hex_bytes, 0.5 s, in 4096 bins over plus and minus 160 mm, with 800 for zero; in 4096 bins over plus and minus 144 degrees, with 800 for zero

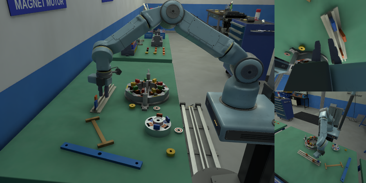R -142 418 849, 0 100 0, -91 0 41, 20. Base. Camera 498, 0 43 90, 100 -1 0

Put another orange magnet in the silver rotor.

6F2ABC816801801726B9E800800800
